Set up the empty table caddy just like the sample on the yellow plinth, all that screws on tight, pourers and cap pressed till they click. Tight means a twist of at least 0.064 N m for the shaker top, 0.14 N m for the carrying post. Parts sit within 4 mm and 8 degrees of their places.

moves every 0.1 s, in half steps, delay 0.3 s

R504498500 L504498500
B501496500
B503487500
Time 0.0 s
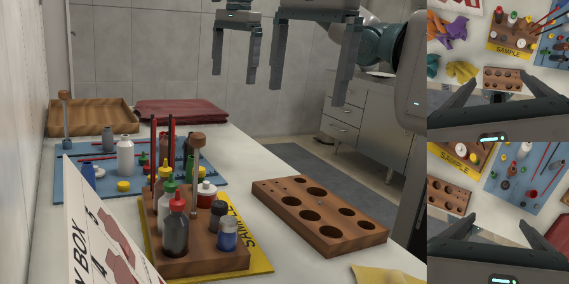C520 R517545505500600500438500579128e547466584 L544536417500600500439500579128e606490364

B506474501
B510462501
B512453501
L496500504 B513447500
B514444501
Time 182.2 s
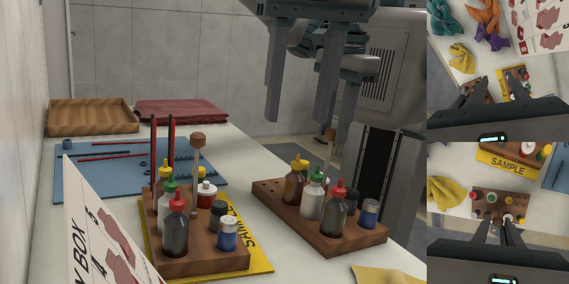C520 R568562439500600500442500581041e501473487 L530535375500600500401500486057e615466369

R500500502500350500500
R500498502500350500500
R500500502500356500500e489544493
R500498502500376500500
R500498502500404500460
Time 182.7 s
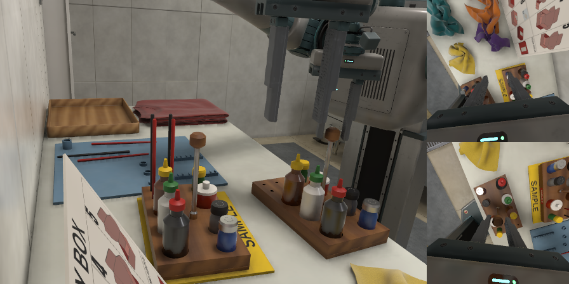C520 R568562439501600500402501479041e497484485 L530535375500600500401500486057e615466369

R502498504500442502500
hold
R500500502500490500500
R498500502500502500500
R500500502498524500500
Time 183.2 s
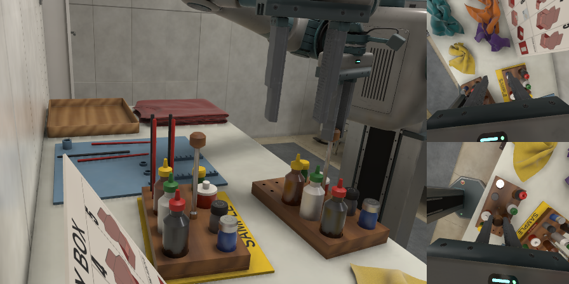C520 R568562439500600500426500432029e496489484 L530535375500600500401500486057e615466369

R500500502498552502500
R500502502500590502500e501478506
R500504502500620502500
R500504504500640502500e509458509
R500504504500648502500
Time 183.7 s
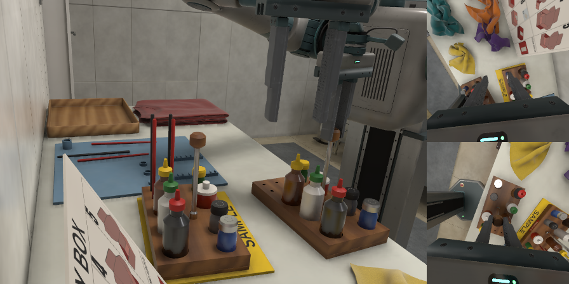C520 R568562439500600500413501451029e497487484 L530535375500600500401500486057e615466369

R500504504500650502500
R500504502500650502500e517452508
R500504502500652502500
R500504502500652502500
R500504502500652502500e525448507
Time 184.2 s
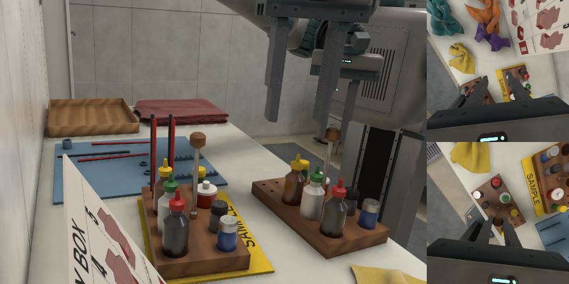C520 R568562439501600500412501548029e499479486 L530535375500600500401500486057e615466369

R500504502500652502500
R500504502502652502500
R500504502502650502500e536442504
R500504502502650502500
R500504502500650502500
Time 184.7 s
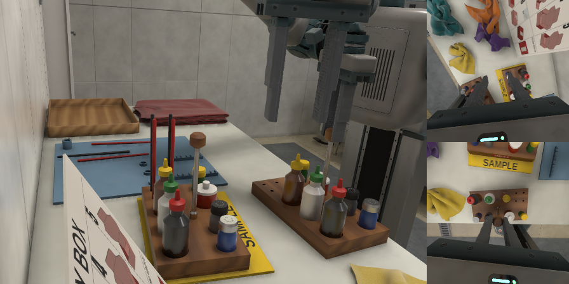C520 R568562439501600500499500600029e504468488 L530535375500600500401500486057e615466369

R500504502500652502500e550438506
R500504502500652502500
R500504502500652502500
R500504502502652502500e568436504
R500504502502652502500
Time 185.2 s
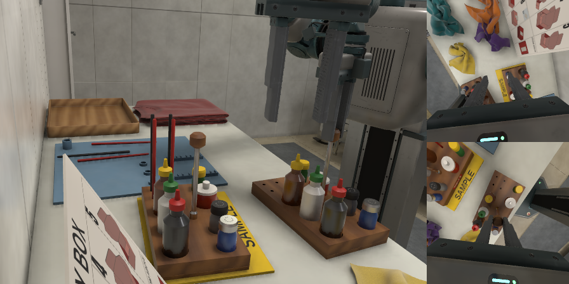C520 R568562439501600500586500551029e512455490 L530535375500600500401500486057e615466369

R500504502502652502500
R500504502500652502500
R500504502500652502500
R500504502500650502500
R500504502502646504500
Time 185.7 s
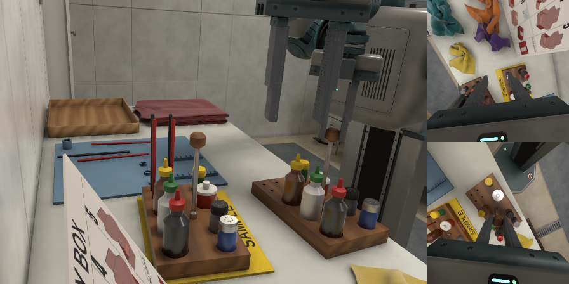C520 R568562439501600500580499441029e526442492 L530535375500600500401500486057e615466369

R500504502502626504500
R500504502502598504500e555482495
R500504504500560502500
hold
hold
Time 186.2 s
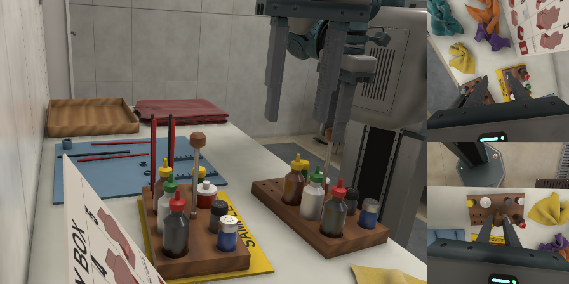C520 R568562439501600500510500401029e543433493 L530535375500600500401500486057e615466369

hold
hold
R500504502500500502515
R500504502500500502512
hold
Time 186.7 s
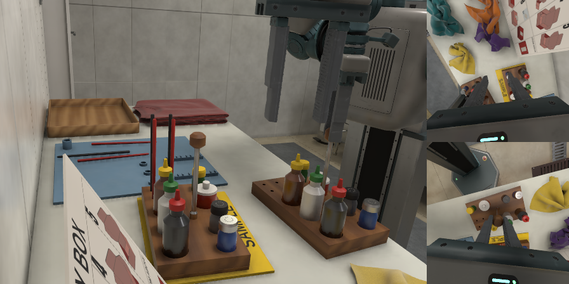C520 R568562439501600500497500400029e544432493 L530535375500600500401500486057e615466369

hold
R502496504500500500500
R502496504500486500500
R500496504500462500500
R500498502500428500500
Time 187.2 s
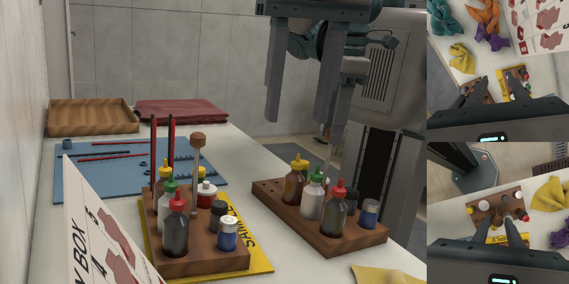C520 R568562439500600500497500400041e545432492 L530535375500600500401500486057e615466369

R500498502500394500500
R500496502500370500500
R500496502500356500500
R500498502500352498500
R500498502500352498500
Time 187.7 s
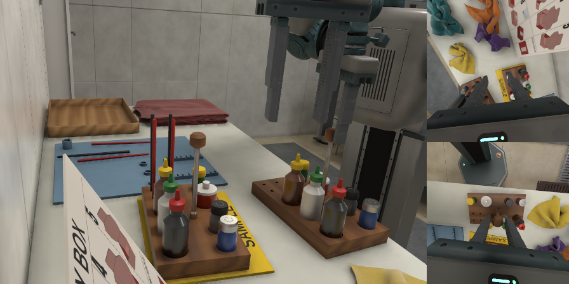C520 R568562439500600500547500412041e535437492 L530535375500600500401500486057e615466369

R500500502500352500500
R500498502500350500500e427570489
R502498502500350500500
R502498502500350498500
R502500502500350498500e445568489
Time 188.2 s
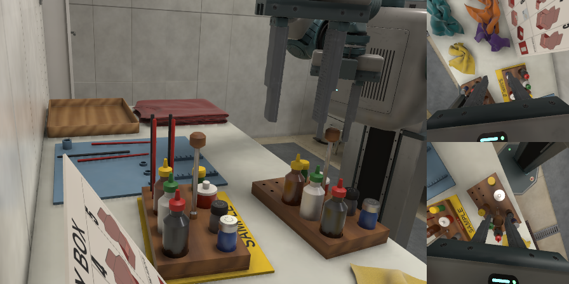C520 R568562439500600500600500497041e517450491 L530535375500600500401500486057e615466369

R500500502500350498500
R500500504500350500500
R502498504500350500500e463562490
R502498504500350500500
R500498502500350500500
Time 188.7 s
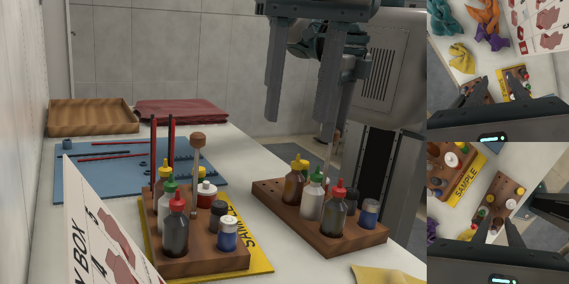C520 R568562439500600500551500586041e506464488 L530535375500600500401500486057e615466369

R500500504500350500500e473558491
R500500504500350500500
R502498504500350500500
R500498504500350500500e481554492
R500498502500350500500
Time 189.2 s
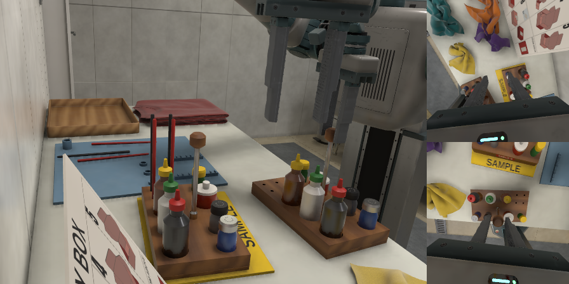C520 R568562439500600500451500587041e500475486 L530535375500600500401500486057e615466369

R500498502500350500500e485548492
R500500502500350500500
R500500502500350500500
R500500504500366500500e493540493
R500498504500388500460
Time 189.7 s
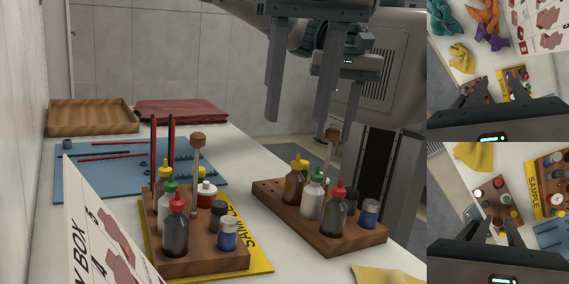C520 R568562439500600500400500500041e497485485 L530535375500600500401500486057e615466369

R500498502500424500500
R500498502500458500500
R500498502
hold
R500498502500512502500
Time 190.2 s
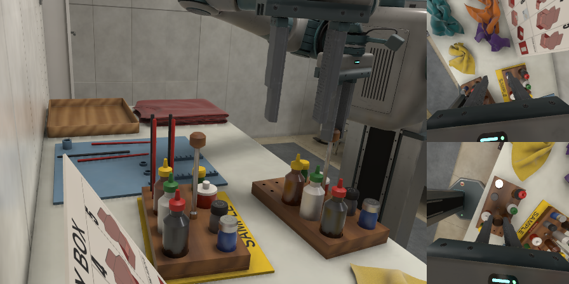C520 R568562439500600500425500434029e496491484 L530535375500600500401500486057e615466369

R500500502500536502500
R500500502500572502500
R500502502500606502500e505472505
R500502502500632502500
R500502502500644502500e509458507
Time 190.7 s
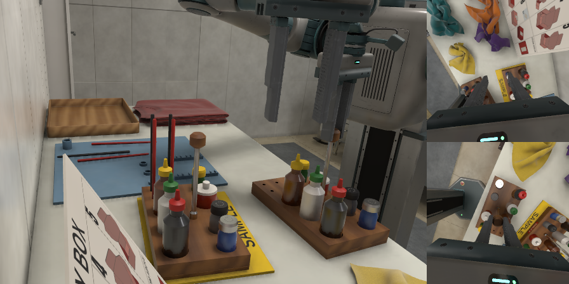C520 R568562439500600500416500445029e496490484 L530535375500600500401500486057e615466369

R500502502500650502500
R500502502500650502500e513454508
R500502502500650502500
R500502502500650502500e517452508
R500502502500652502500
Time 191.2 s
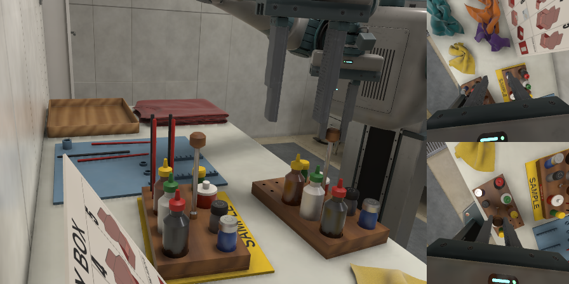C520 R568562439501600500408501538029e498482485 L530535375500600500401500486057e615466369

R500502502500652502500e523448507
R500502502500652502500
R500502502500650500500e527446507
R500502502502650500500
R500502502502650500500
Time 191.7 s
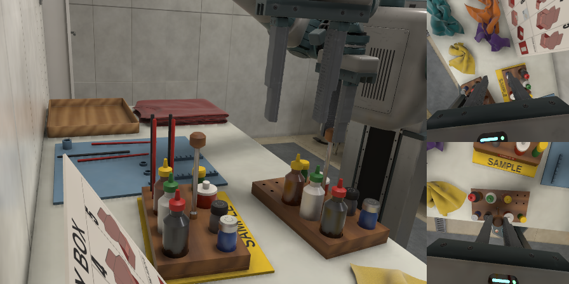C520 R568562439500600500488500599029e502472487 L530535375500600500401500486057e615466369

R500502502502650502500e539442507
R500502502502650502500
R500502502500650502500
R500502502500650502500e554436506
R500502502500650502500
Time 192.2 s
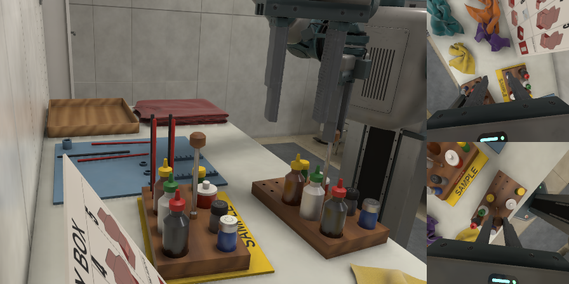C520 R568562439501600500586499550029e509460489 L530535375500600500401500486057e615466369

R500502502500652502500
R500502502500652502500e576436505
R500502504502650502500
R500502504502650502500
R500502504502650502500
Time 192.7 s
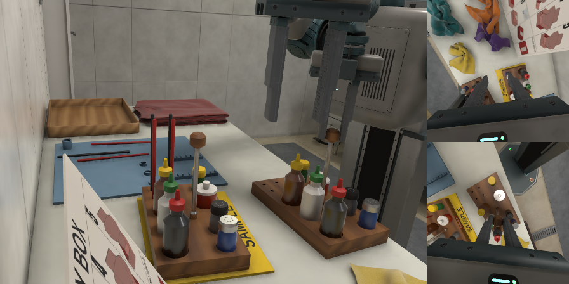C520 R568562439501600500591499458029e520447491 L530535375500600500401500486057e615466369

R500502504502636504500
R500502504502612504500
R500502504502578504500
hold
hold
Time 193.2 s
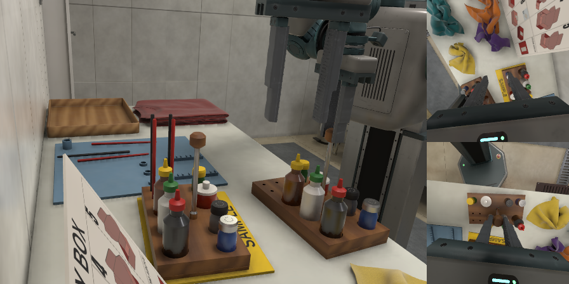C520 R568562439501600500516500401029e537435493 L530535375500600500401500486057e615466369

hold
hold
hold
R500502502500500500515
R500502502500500500512
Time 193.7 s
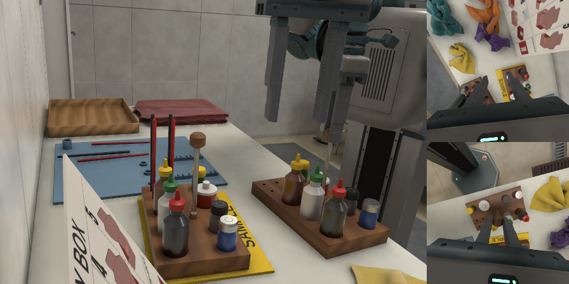C520 R567562439500600500497500400029e541434493 L530535375500600500401500486057e615466369

hold
hold
R502498504500494502500
R502498504500474500500
R502498504500446500500
R500496502500410500500
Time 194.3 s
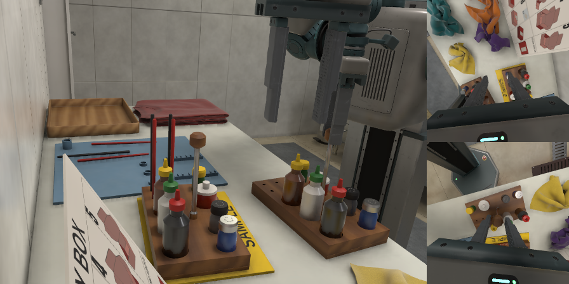C520 R567563439500600500496500400041e541434492 L530535375500600500401500486057e615466369

R500496502500380500500
R500496502500362500500
R500498502500354500500
R500498502500352500500
R502498502500350500500e421570489
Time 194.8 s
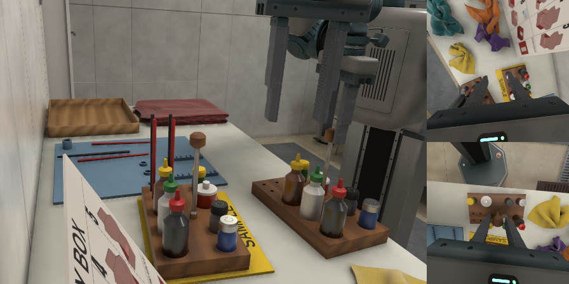C520 R568562439500600500547500412041e529440492 L530535375500600500401500486057e615466369

R502498502500350498500
R502498502500350498500e435568490
R500500502500350498500
R500500502500350500500
R500498502500350500500e453566490
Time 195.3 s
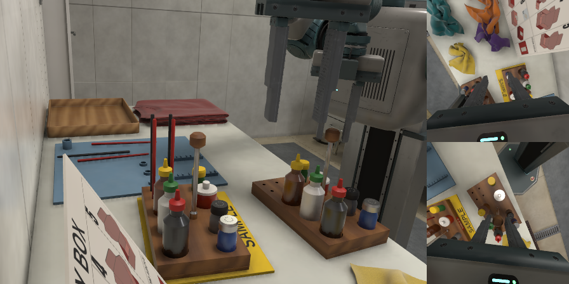C520 R568562439500600500600500497041e514453490 L530535375500600500401500486057e615466369

R502498502500350500500
R502498504500350498500
R502500504500350498500e465562492
R500500504500350498500
R500500504500350500500
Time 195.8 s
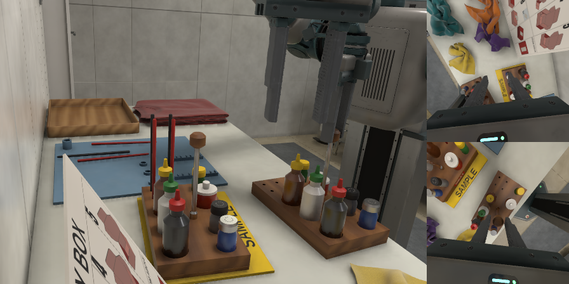C520 R568562439500600500552500586041e505466488 L530535375500600500401500486057e615466369

R502498502500350500500e477554491
R502498504500350500500
R500498502500350500500
R500498504500350500500e483550492
R500500502500350500500
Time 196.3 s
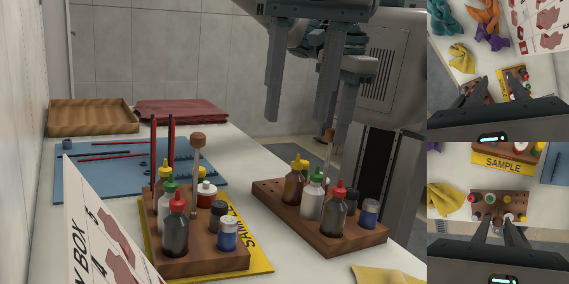C520 R568562439500600500442500581041e499478486 L530535375500600500401500486057e615466369

R500500504500350500500
R500500504500350500500e489546493
R500498502500356500500
R500498502500376500500
R500498502500404500460
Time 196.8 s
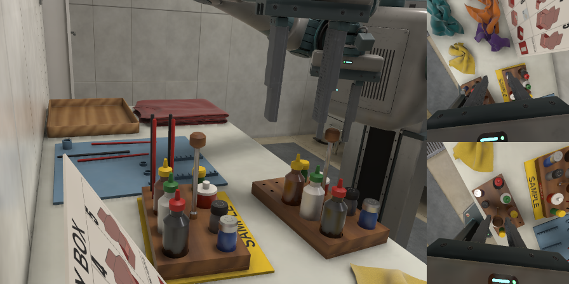C520 R568562439500600500400500500041e496488484 L530535375500600500401500486057e615466369

R500498502500442500500
hold
R500498502500490500500
R500500502498502500500
R500500502498524500500
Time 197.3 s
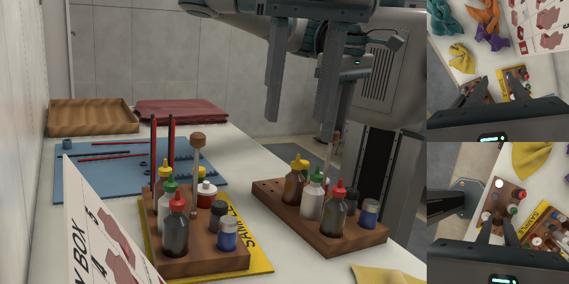C520 R568562439500600500425501434029e496493483 L530535375500600500401500486057e615466369

R500500502500552500500e502484504
R500502502500590502500
R500502502500620502500
R500504502500640502500
R500504502500648502500e507460509
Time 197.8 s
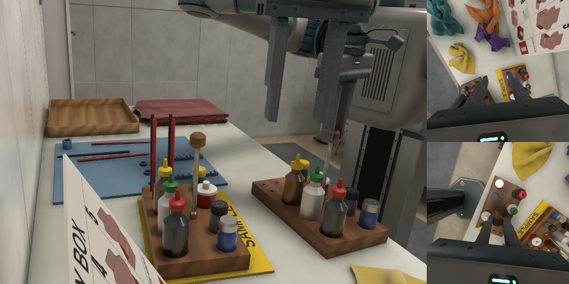C520 R568562439500600500416501445029e496491484 L530535375500600500401500486057e615466369

R500504502500650502500
R500504502500652502500
R500504502500652502500e515454508
R500504502500652502500
R500504502500652502500
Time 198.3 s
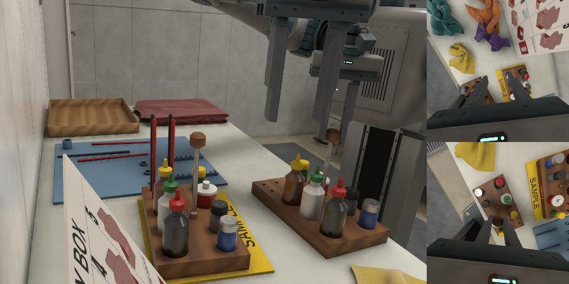C520 R568562439501600500407501538029e498483485 L530535375500600500401500486057e615466369

R500504502500652502500e523448507
R500504502500652502500
R500504502502650502500
R500504502502650502500e532446506
R500504502502650502500
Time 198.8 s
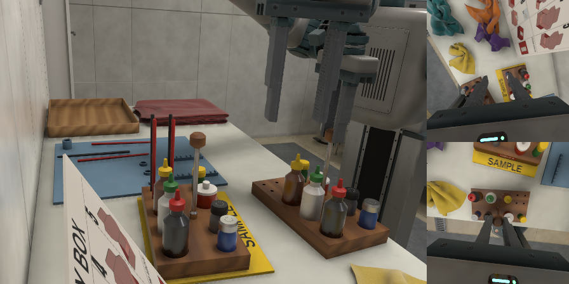C520 R568562439501600500488500599029e501472487 L530535375500600500401500486057e615466369

R500504502500652502500
R500504502500652502500e541440507
R500504502500652502500
R500504502500652502500
R500504502500652502500e560436505
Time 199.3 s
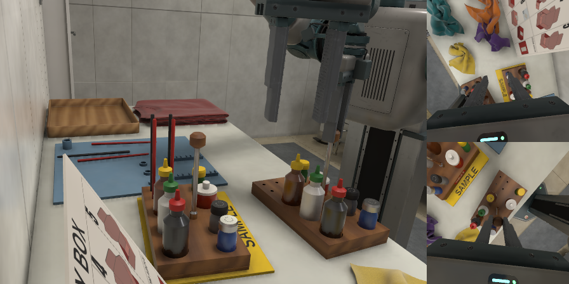C520 R568562439500600500580500560029e508461489 L530535375500600500401500486057e615466369

R500504502500652502500
R500504502500652502500
R500504504502652502500e582436504
R500504504502652502500
R500504504502646502500
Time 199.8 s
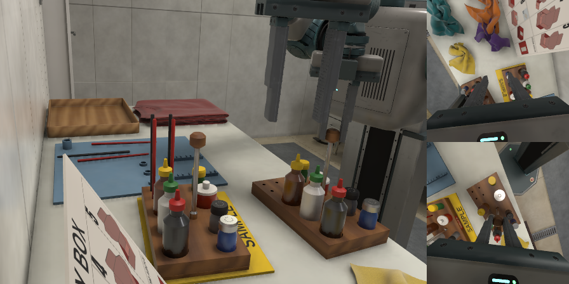C520 R568562439501600500591499459029e520447491 L530535375500600500401500486057e615466369

R500504504502626502500
R500504504502598502500
R500504502502560502500
hold
hold
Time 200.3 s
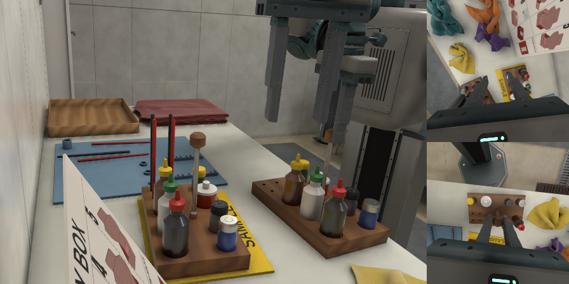C520 R568562439501600500516500401029e535436493 L530535375500600500401500486057e615466369

R500502504500504502500
hold
hold
R500502502500500502515
R500502502500500502512
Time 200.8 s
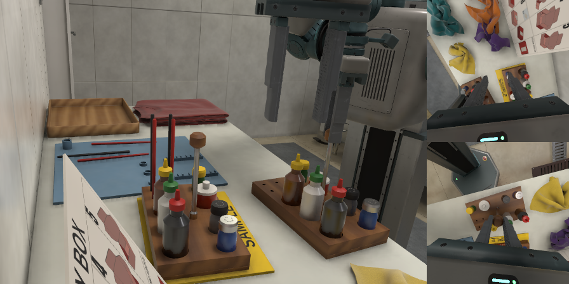C520 R568562439501600500497500400029e538435493 L530535375500600500401500486057e615466369

hold
R502500504500486502500
R502498504500462500500
R502498504500428500500
R500496502500394500500
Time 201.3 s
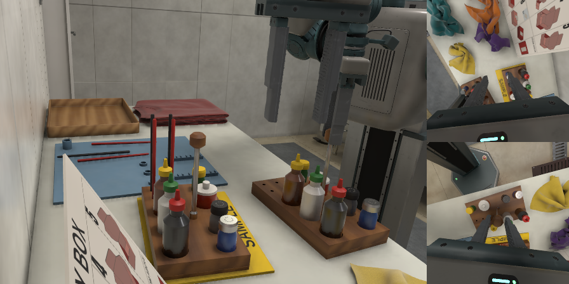C520 R567563439500600500497500400041e539435492 L530535374500600500401500486057e615466369

R500496502500370500500
R500496502500356500500
R500498502500352500500
R500498502500350500500
R500498502500352498500
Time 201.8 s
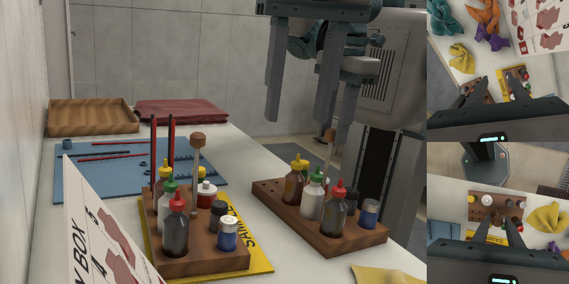C520 R568562439500600500564500423041e526442492 L530535375500600500401500486057e615466369

R500498502500352498500e433572488
R502500502500350498500
R502500502500350500500
R502500502500350500500e455566489
R502498502500350500500
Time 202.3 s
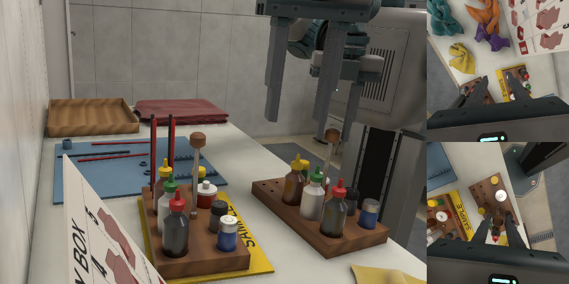C520 R568562439500600500600500507041e511456489 L530535375500600500401500486057e615466369

R500498504500350500500
R500498504500350498500e465562492
R500500504500350498500
R500500504500350500500
R502500504500350500500e477556491
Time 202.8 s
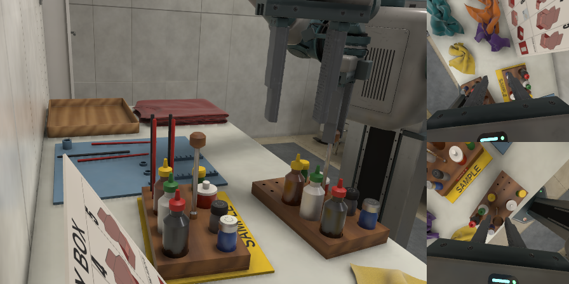C520 R568562439500600500542500591041e503469487 L530535375500600500401500486057e615466369

R502498502500350500500
R502498502500350500500
R500498502500350500500e483552492
R500498504500350500500
R500500504500350500500e487544494
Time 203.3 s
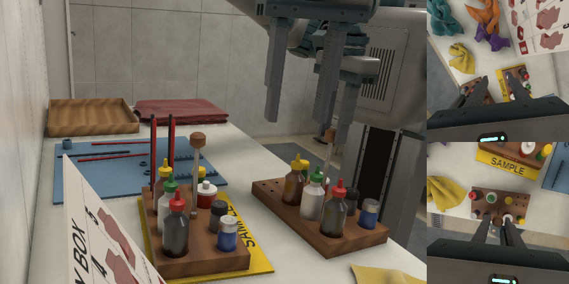C520 R568562439500600500442500581041e499480485 L530535375500600500401500486057e615466369

R500500504500350500500
R500500502500350500500
R500498502500364500500e493538493
R500498502500388500485
R500498502500424500500
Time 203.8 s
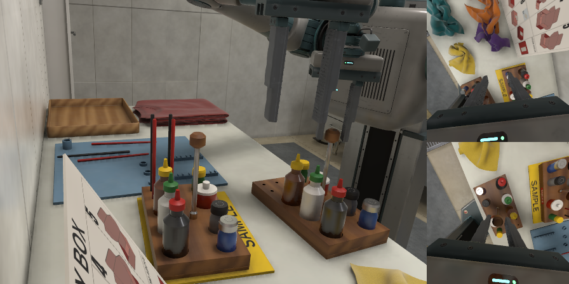C520 R568562439500600500401500489041e496489484 L530535375500600500401500486057e615466369

R500500504500458500500
R500500502
hold
R500500502500514502496
R500500502500536502500
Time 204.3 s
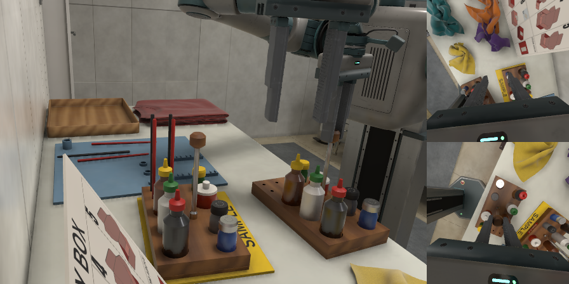C520 R568562439500600500426501433029e495493483 L530535375500600500401500486057e615466369

R500502504500572502500
R500502504500606502500e503474506
R500504504498632502500
R500504502500644502500
R500504502500650500500e509458509
